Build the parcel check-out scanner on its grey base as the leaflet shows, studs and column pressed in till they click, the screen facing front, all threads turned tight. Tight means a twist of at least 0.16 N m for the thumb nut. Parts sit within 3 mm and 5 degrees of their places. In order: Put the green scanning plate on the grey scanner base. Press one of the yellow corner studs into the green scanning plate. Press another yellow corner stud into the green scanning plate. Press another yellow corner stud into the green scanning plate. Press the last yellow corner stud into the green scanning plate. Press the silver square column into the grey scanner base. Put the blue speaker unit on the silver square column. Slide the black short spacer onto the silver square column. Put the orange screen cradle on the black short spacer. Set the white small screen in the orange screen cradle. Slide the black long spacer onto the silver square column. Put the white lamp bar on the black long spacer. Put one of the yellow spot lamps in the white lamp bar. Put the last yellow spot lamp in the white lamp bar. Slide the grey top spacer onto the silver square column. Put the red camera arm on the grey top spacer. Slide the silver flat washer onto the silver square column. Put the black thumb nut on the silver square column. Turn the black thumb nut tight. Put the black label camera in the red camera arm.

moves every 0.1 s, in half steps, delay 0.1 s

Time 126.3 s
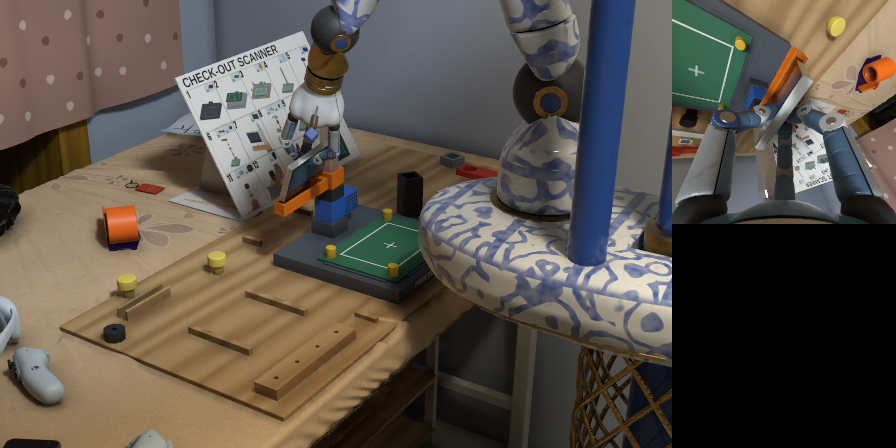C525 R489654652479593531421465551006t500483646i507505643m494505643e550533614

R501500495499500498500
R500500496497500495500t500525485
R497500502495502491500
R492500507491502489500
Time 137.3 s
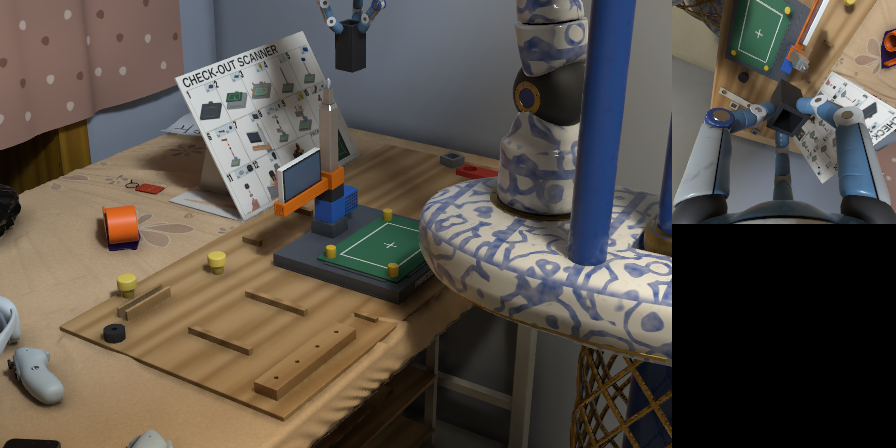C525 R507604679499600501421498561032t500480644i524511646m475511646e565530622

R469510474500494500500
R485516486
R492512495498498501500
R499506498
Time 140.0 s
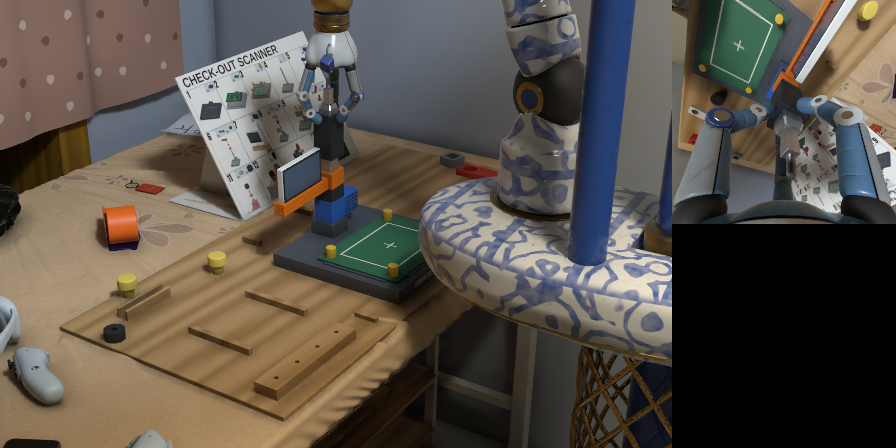C525 R499644673498600501417498556032t500481644i524511646m476512646e554535632

R500522500
R500510500
Ri480495492
R501500502
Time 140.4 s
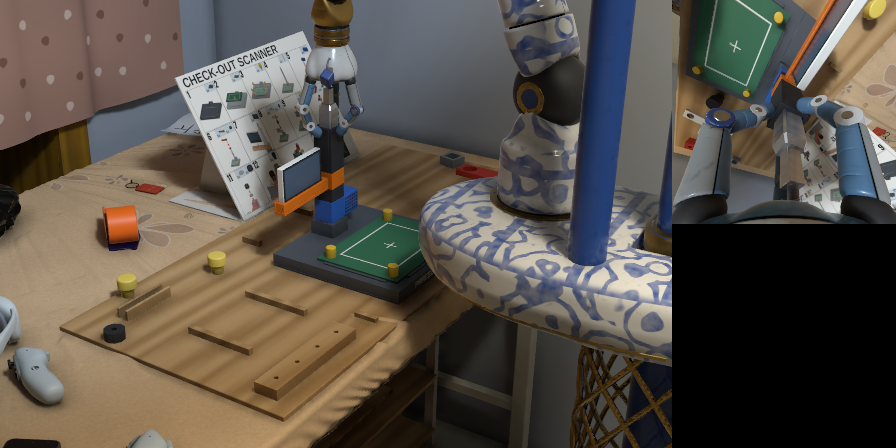C525 R499648673498600501417498556032t500481644i524511646m476512646e552537634

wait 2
Rt500504499
hold
Rt500503499i485495494m515495494
Rt500501499i495499498m505499498
Rt500499500i500501500m500501500
Rt500499500i501501500m499501500
Rt500498500i501501500m499501500
Rt500497500i501501500m498501500
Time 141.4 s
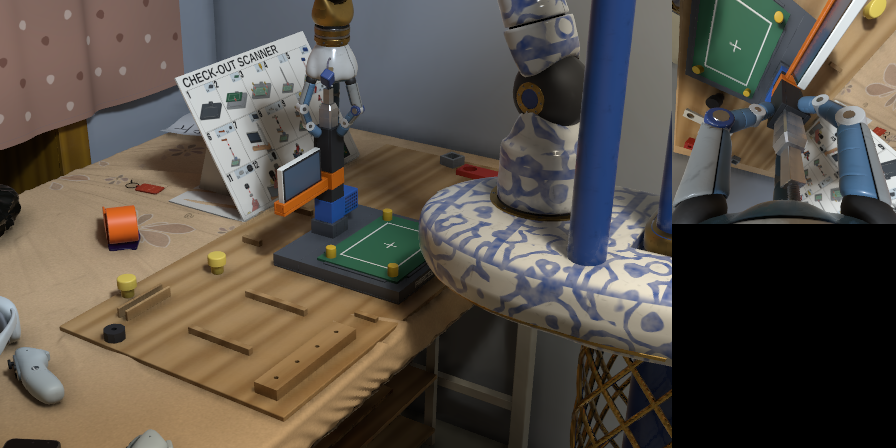C525 R499648673498600501417498556036t500479645i526512646m474512646e552536634

Rt500492500i504503500m495503500
Rt500490501i506505500m495505500
Rt500491501i504505500m497504500
Rt500494501i501502500m500502500
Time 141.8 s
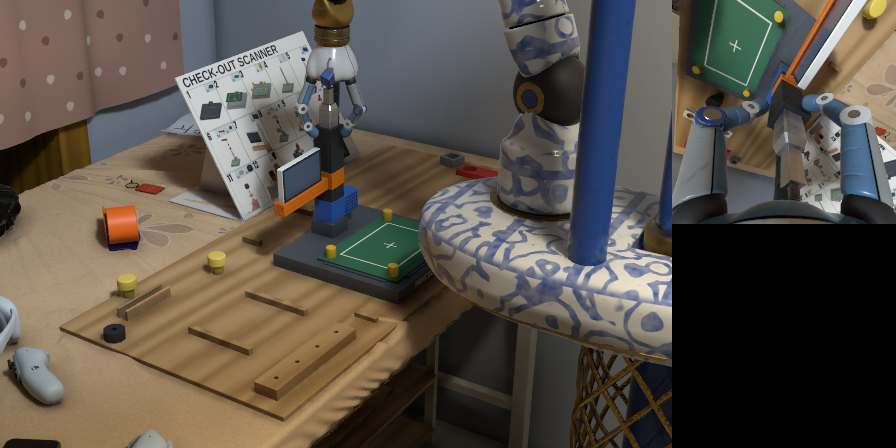C525 R499649673498600501417498556049t500470645i530516646m470516646e552537634

hold
Rt500498501i499500500
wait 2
R500496500
R500490500
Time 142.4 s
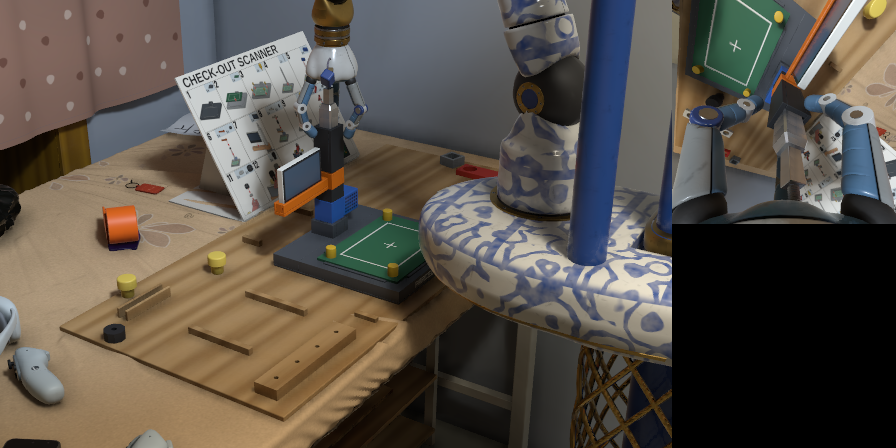C525 R499648673498600501417498556053t500465647i530517646m470517646e552537634

R500476500
R500462500
R502452499
R500444500
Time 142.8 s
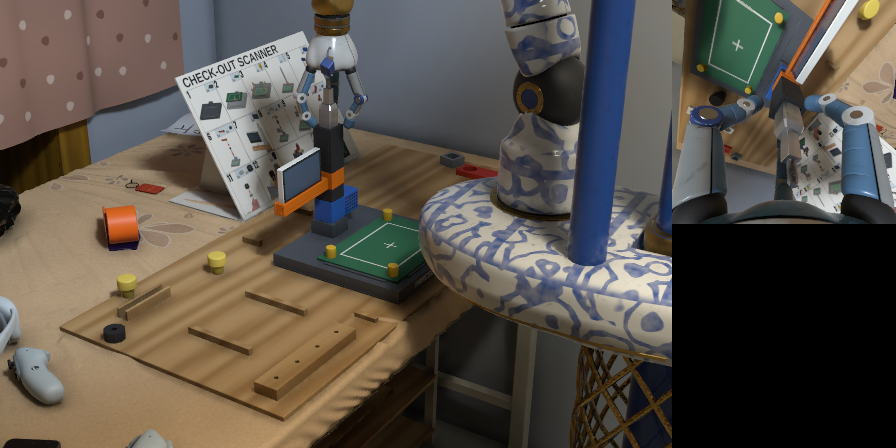C525 R499643673498600501417498556053t500465647i530517646m470517646e554535632

R500440500
R500440500
R499440503500502500500
R503442510500504500500
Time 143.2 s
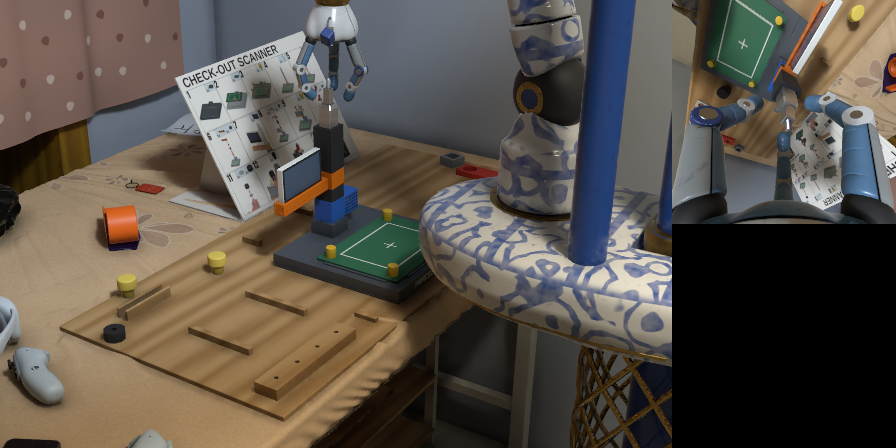C525 R499630673498600501417497556053t500465647i530517646m470517646e558533628

R512448528498514501500
R523464547496524500500
R538494568496536500500
R553524582496544500500
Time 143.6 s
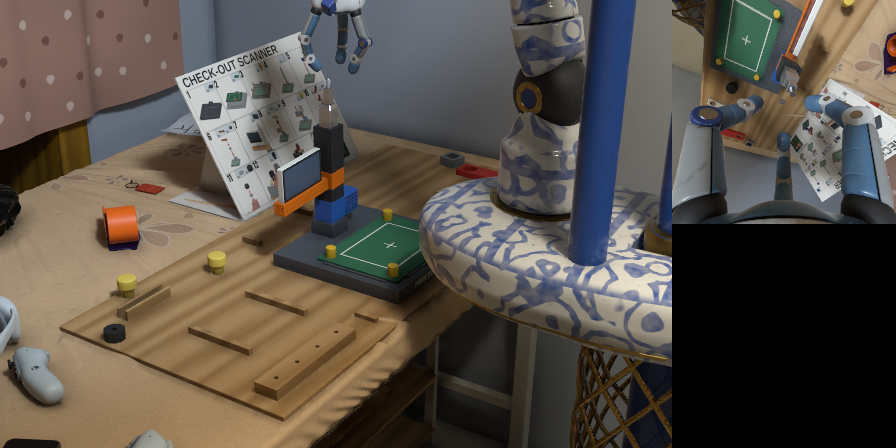C525 R502621680497600500425498566053t500465647i530517646m470517646e560532627

R565548587497552502500
R572562583497556502500
R579570574494562501500e505520553
R584574567494564501500
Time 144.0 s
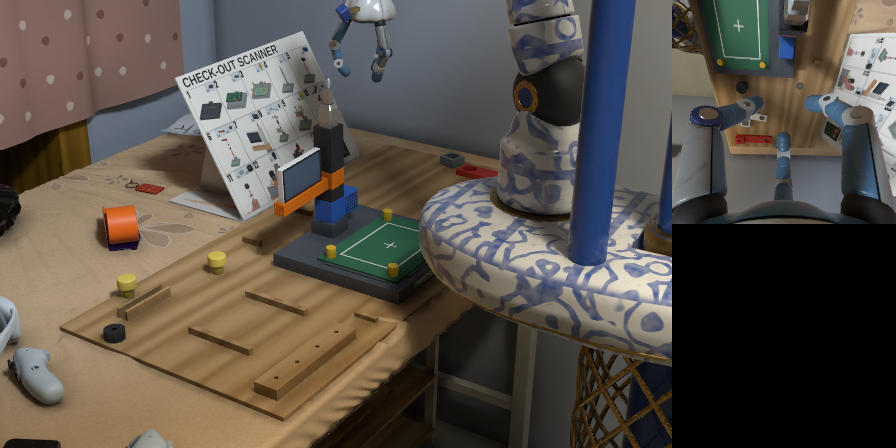C525 R516631697495600497456500590053t500465647i530517646m470517646e559535635

R587576560494564501500
R588576555495564499500
R590576549495564499500
R594576545493564500500
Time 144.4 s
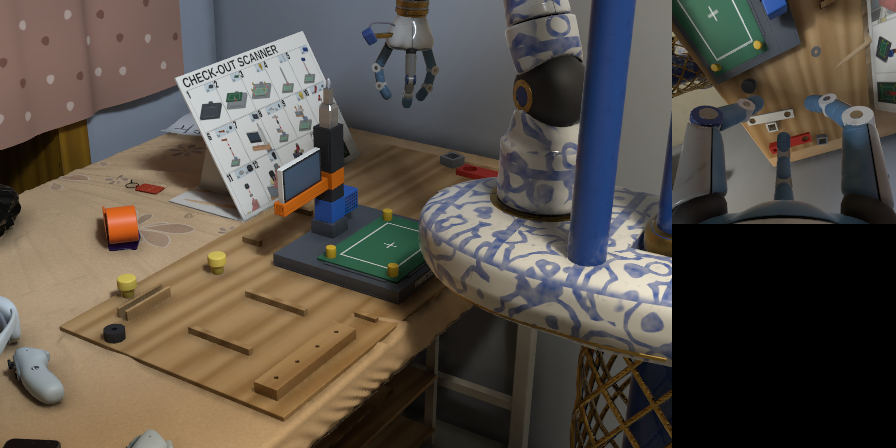C525 R534648709493600494501506600053t500465647i530517646m470517646e561540647

R595578539493562500500
R595580535494560497500
R594582530494556497500
R592584527494552497500
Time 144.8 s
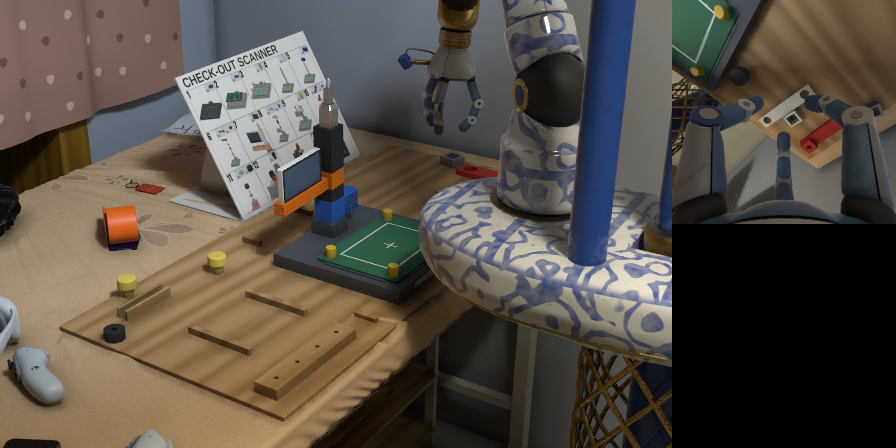C525 R554664717491599491545512589053t500465647i530517646m470517646e564548659

R584588520495542499500
R571588514496534498500
R550580510499522498500
R531564505502510499500
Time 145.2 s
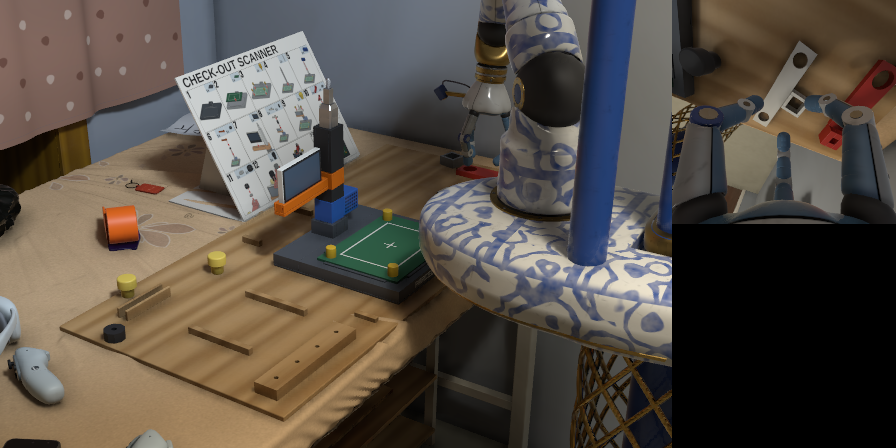C525 R571683720489599489569515571053t500465647i530517646m470517646e569559672

R513538502502504499500
R504518500
R500506500
hold
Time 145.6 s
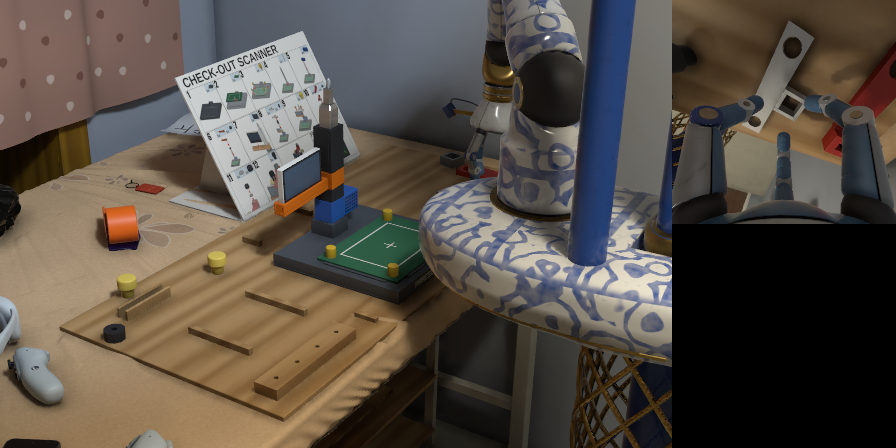C525 R574690721490599490571514569053t500465647i530517646m470517646e571565676

hold
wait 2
R500504500
R500508500
R499520498500498500500
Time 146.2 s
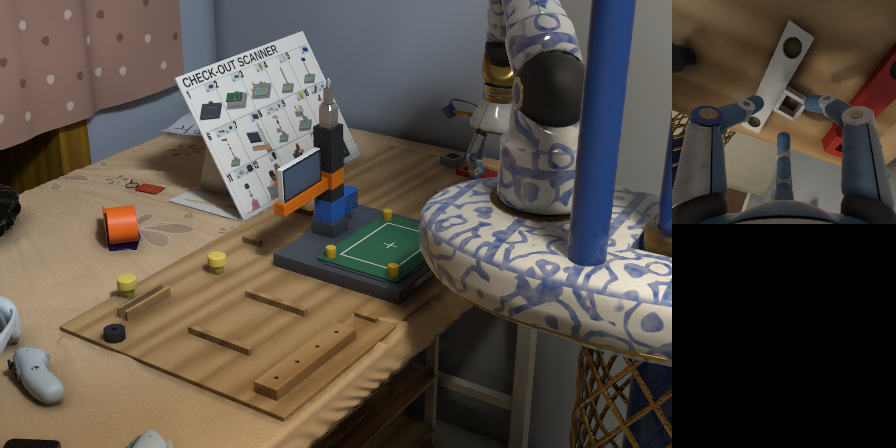C525 R574691721490599490571514569053t500465647i530517646m470517646e571566676

R497530499500496500500
R497534499
R500530500t500503500i498499500m502499500
R500522500t500508500i493496500m507497500
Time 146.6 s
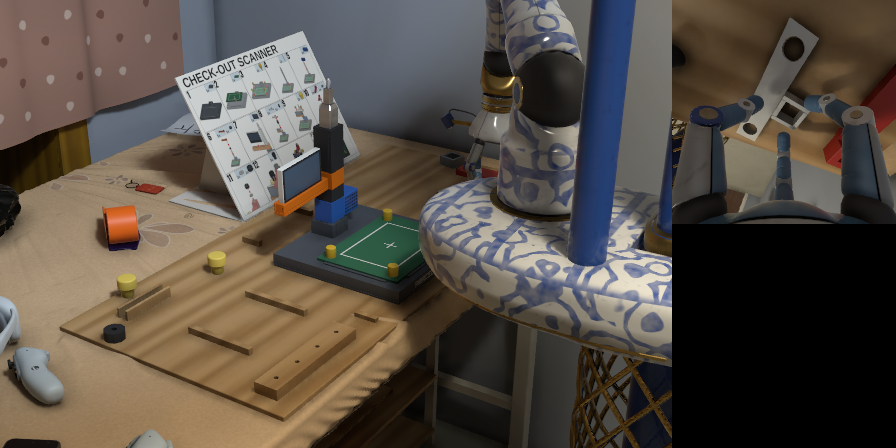C525 R573696721490599490570514570053t500465647i530517646m470517646e571569679

R500512500t500512500i490494500m510495500
Rt500512500i490494500m510495500
Rt500512500i501501500m499501500
R499502498t500500499i495498498m504498498
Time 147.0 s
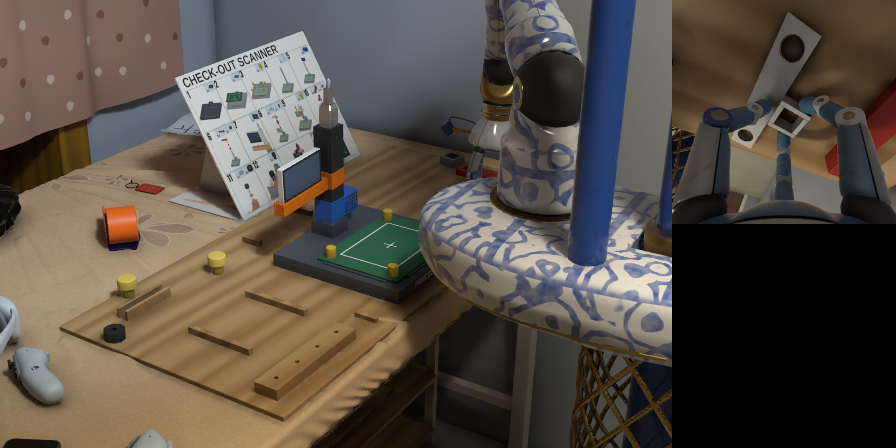C525 R574699721490599490570514570037t500477647i525513647m475514647e572572680

Rt500502497i488494495m511494495
Rt500507495i480489491m519489492
Rt500512494i478489489m522489490
Ri479491490m521491491
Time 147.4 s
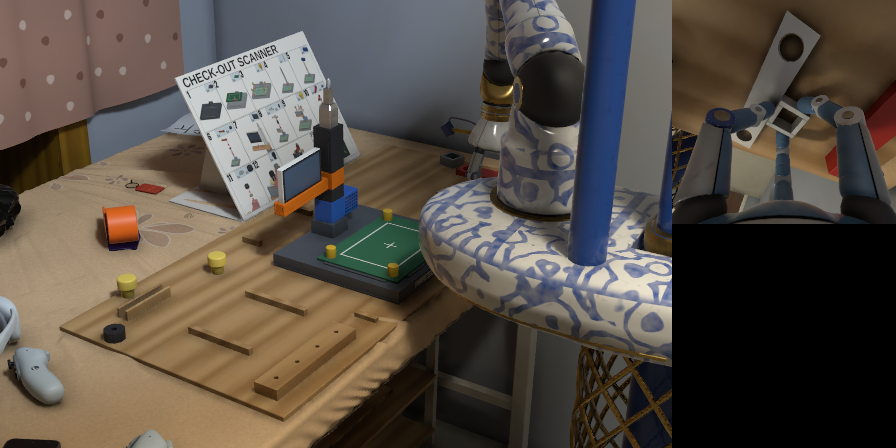C525 R573700721490599490570514570033t500480645i524511646m475512646e572572680

Rm521492491
Rt500511495
hold
R500498500
R500494500
R499488498500498500500
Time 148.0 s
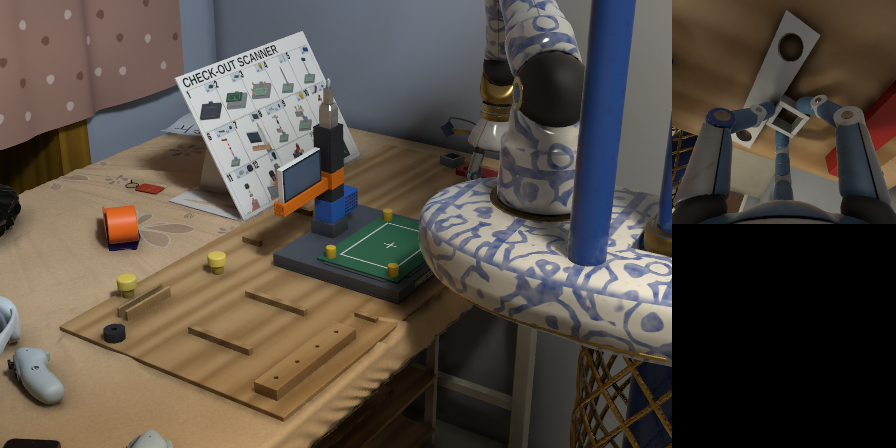C525 R573699721490599490570514570032t500480645i524511646m476511646e572572680

R495468496500494500500
R489446493502488499500
R475420485502478499500
R462404476502468499500
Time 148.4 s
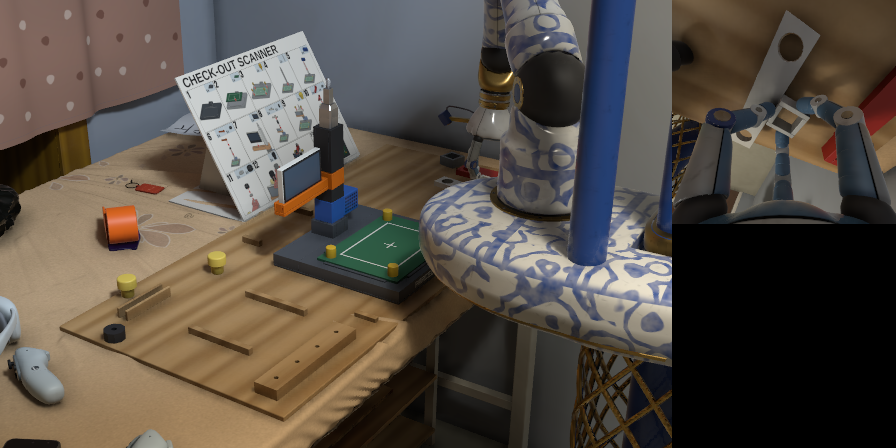C525 R572691719491599491565513575032t500480645i524511646m476511646e571567677

R447396466502458499500
R439398459502450499500
R431400455502446499500
R429404454501444497500
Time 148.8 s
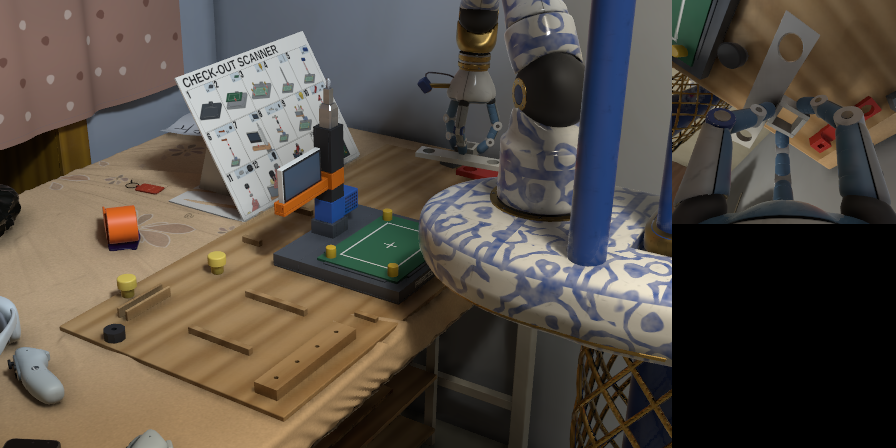C525 R561670712495599491539510592032t500480645i524511646m476511646e566551663

R425406451501440497500i478493490
R421408449499438498500
R421410449498438497500
R421412449498438497500
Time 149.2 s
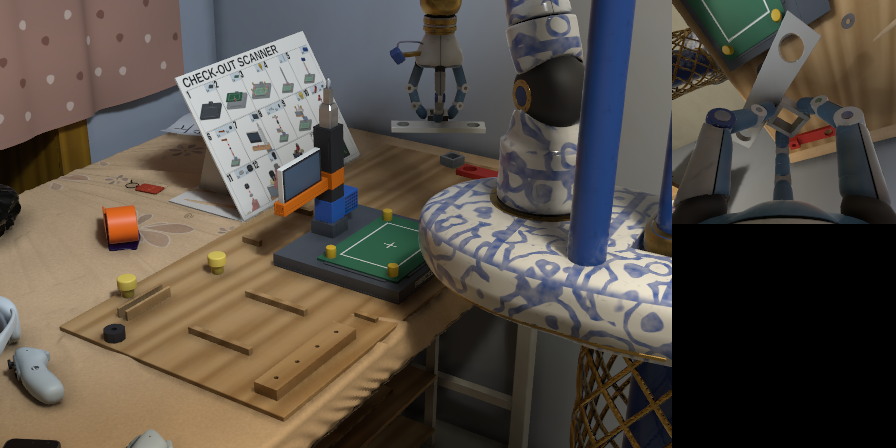C525 R545651702500600492497508600032t500481645i524512646m475511646e563540647

R418414448496438498500t500510495m522493490
R417414447496440498500
R416418445495442499500
R415420443494444497500
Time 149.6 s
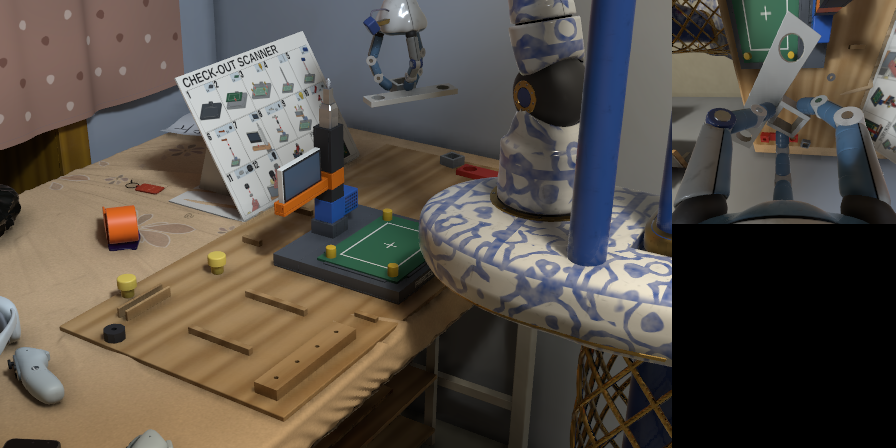C525 R528633692506600492455510589032t500481644i524512646m476512646e562534636

R414424444494446497500
R410430442495450499500
R411450444495460499500
R421474449496470498500
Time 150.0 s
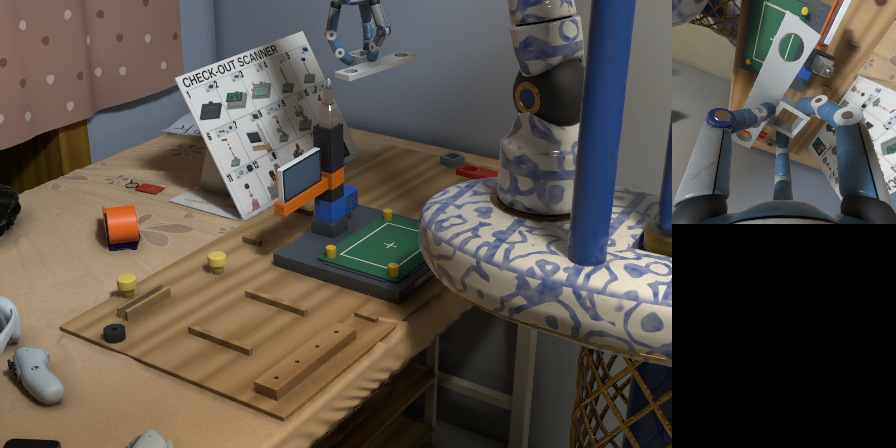C525 R510617680510599492426513565032t500481644i524512646m476512646e559533630

R438500462497480499500
R461518474498490501500
R481518488498496501500
R492512495
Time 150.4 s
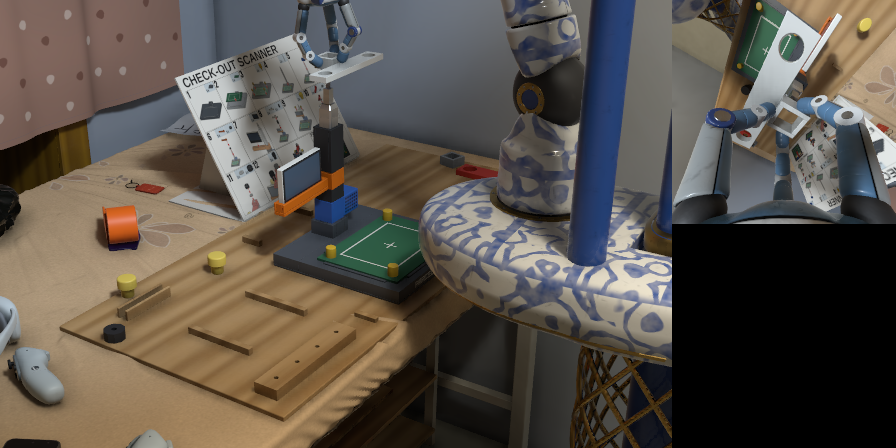C525 R499618673512599492418515555032t500481644i524512646m476512646e554535631

hold
R500502500
hold
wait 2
R502502499
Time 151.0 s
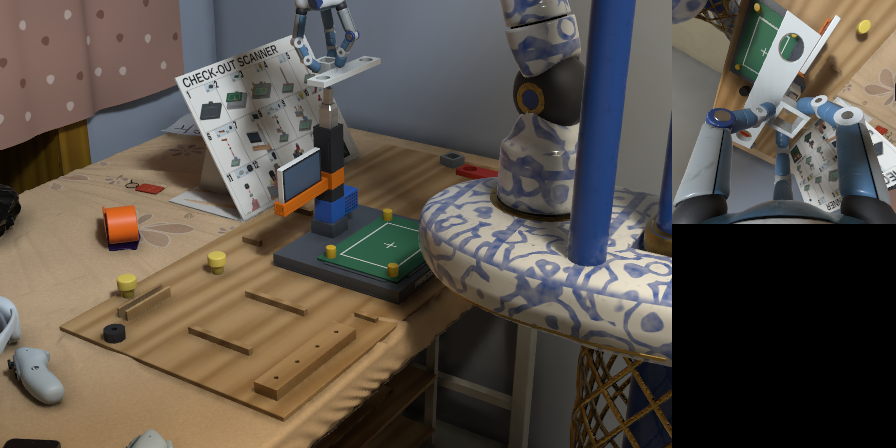C525 R498619673512599492418515555032t500481644i524512646m476512646e553535631

R502510499
R500524500t500509496m523493490
R501538502498500501500
R503550501
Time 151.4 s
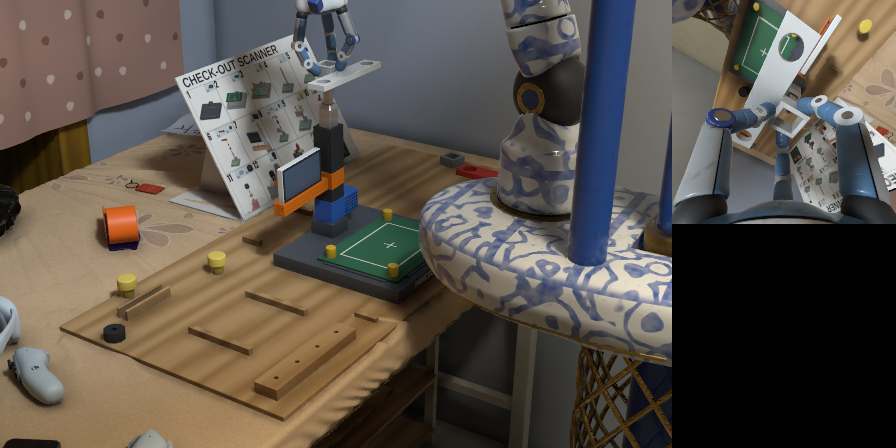C525 R499622673512599492418515555032t500481644i524512646m476512646e553536632

R502558499
R500562500
R500562500e487514522
R500554500
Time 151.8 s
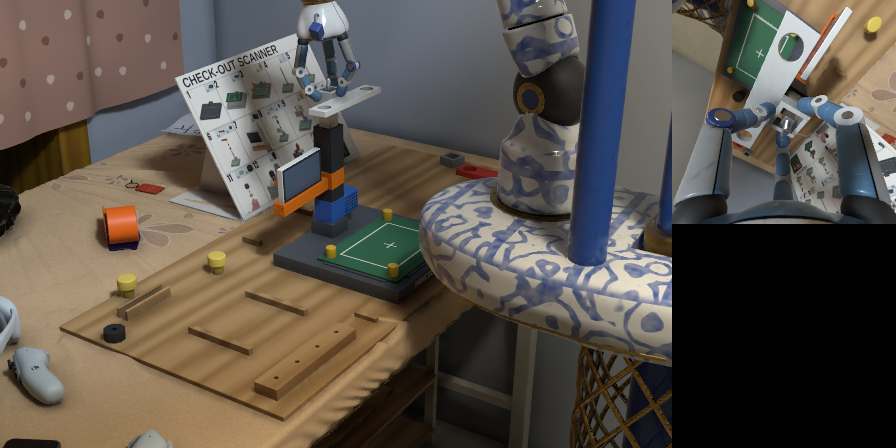C525 R499633673512599491418515555032t500481644i524512646m476512646e550538634

R502542499
R500524500
R500510500
R500504500
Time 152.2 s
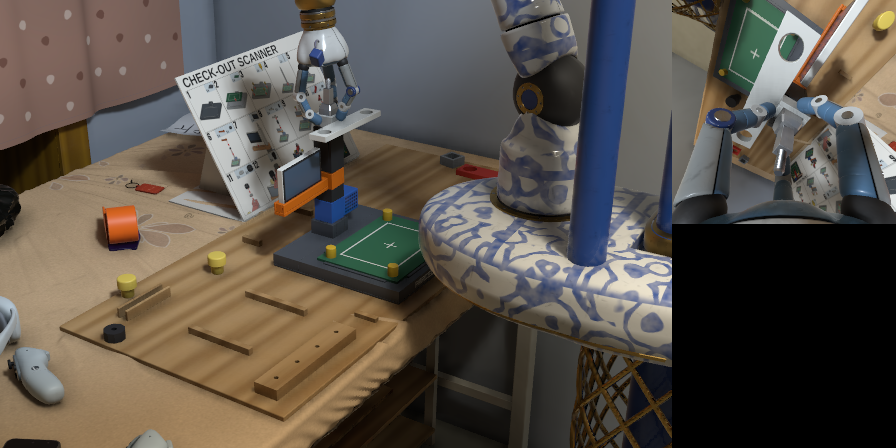C525 R499643673512599491418515555032t500481644i524512646m476512646e548540638

hold
R500500500
hold
hold
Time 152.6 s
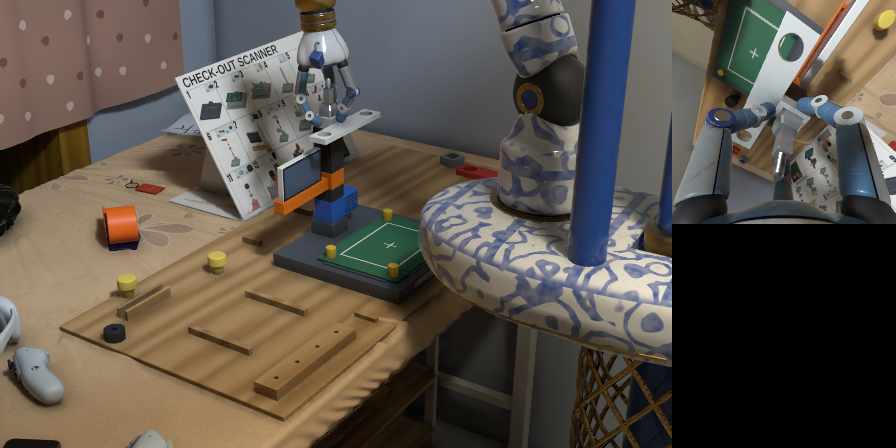C525 R499643673512599491418515555032t500481645i524512646m476512646e548540638

Rt500506497i483494493m517494493
Rt500502499i494498498m506498498
Rt500499500i500501500m499500500
Rt500499500i501501500m499501500
Rt500499500i501501500m499501500
Rt500498500i501501500m499502500
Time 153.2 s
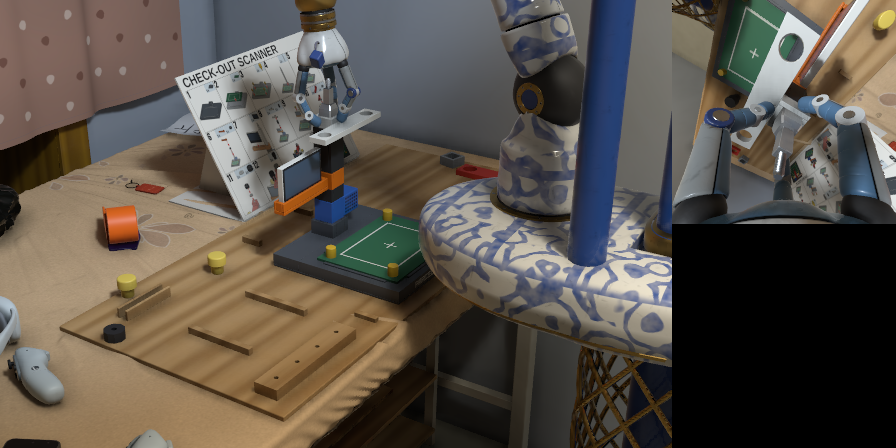C525 R499643673512599491418515555036t500479645i526512646m474512646e548540638

Rt500492500i504503500m496504500
Rt500489501i506506500m494505500
Rt500490501i504504500m496504500
Rt500494501i501502500m499502500
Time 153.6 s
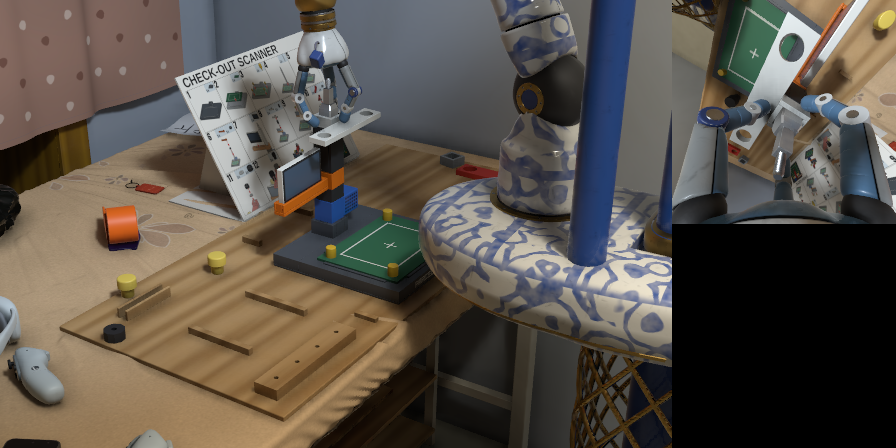C525 R499643673512599491418515555047t500472645i529515646m471516646e548540638

Rt500497501
hold
hold
R500496500
R500488500
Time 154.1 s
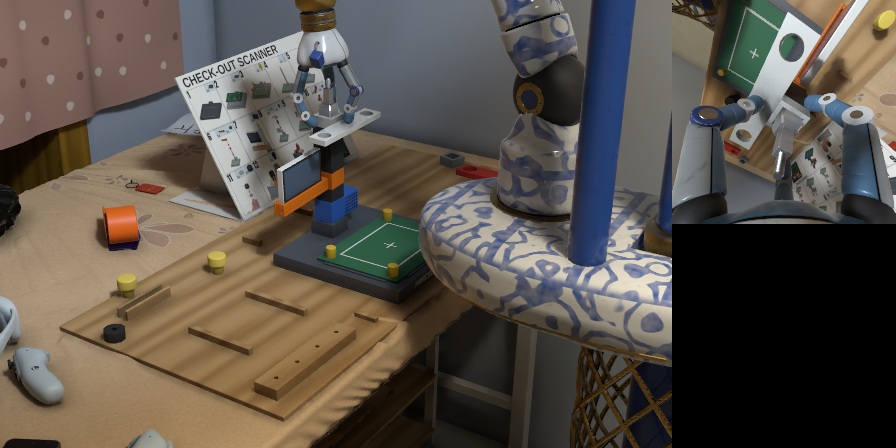C525 R499643673512599491418515555054t500465647i530517646m469518646e548540638

R500474500
R502460499
R502450499
R500442500
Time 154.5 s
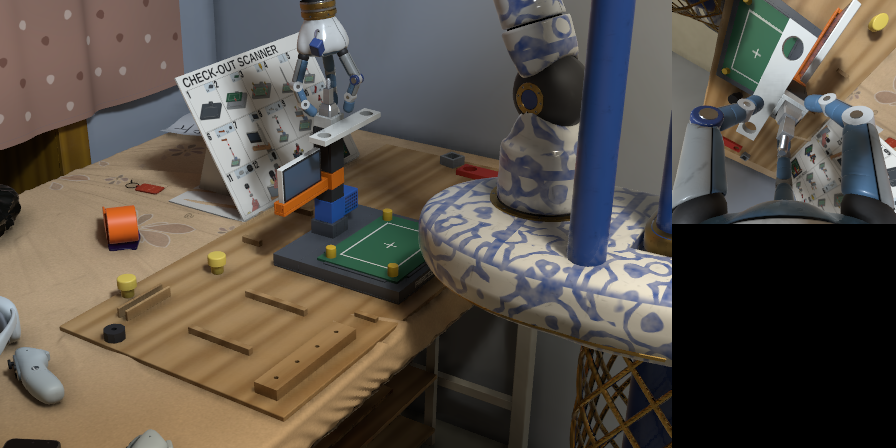C525 R499637673512599491418515555054t500465647i530517646m469518646e550539636

R497438499
R494438497t500503500i498499500m502499500
R480444486500498500500t500505500i496498500m504498500
R461456477501494502500t500505500i496498500
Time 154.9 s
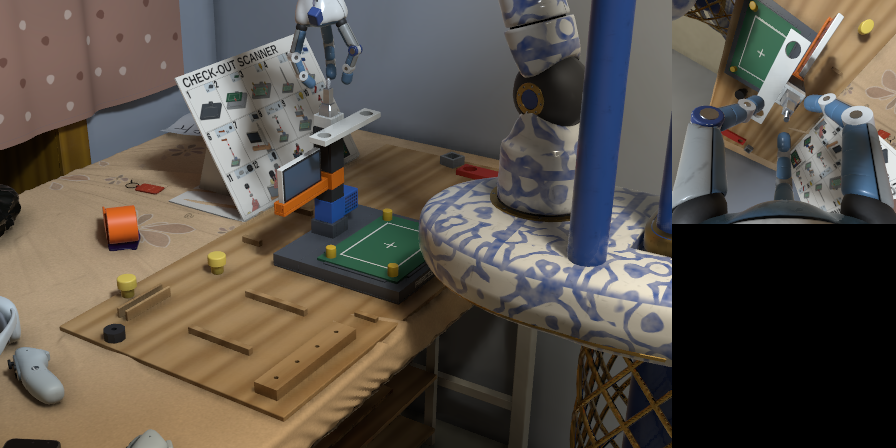C525 R498624672511599491418514555051t500467647i530517646m470517646e552536633

R438490462502492503500i496498500m503498500
R419524450500490504500t500502500
R410556446501490506500t500507498i492495497m508495498
R411574448502490508500t500501500i499500500m500500501
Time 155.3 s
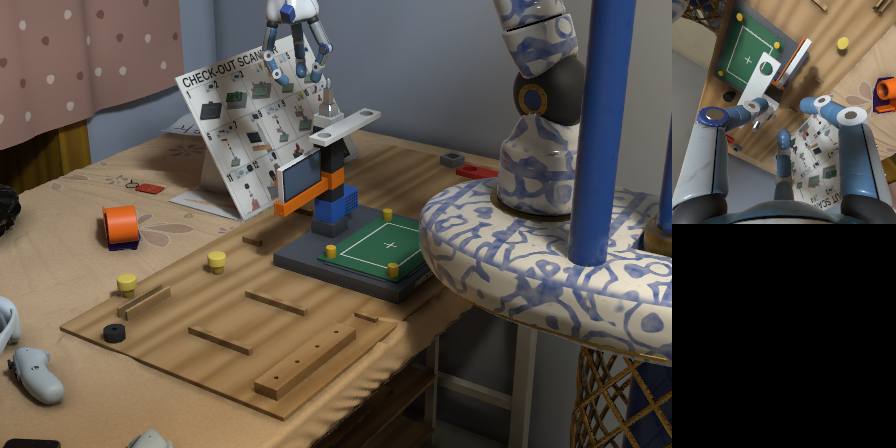C525 R484624664510599493414512550042t500472646i525514646m474515646e548538632

R417586449502488508500t500498501i501501501m500500501
R421594449502486508500t500496501
R426600453504486507500
R432604459505488509500
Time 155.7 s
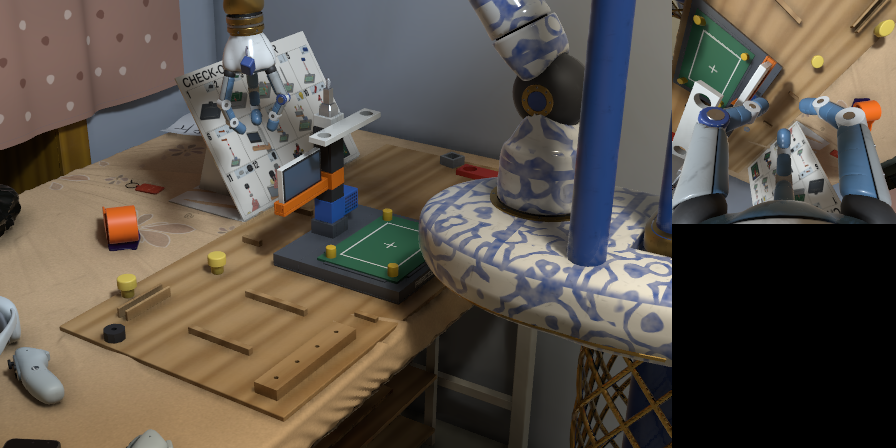C525 R466642654506600495410508542041t500471647i524514647m475514647e535546634

R439612464505488509500
R448616468503490510500
R459618473502490508500
R470616481501492506500
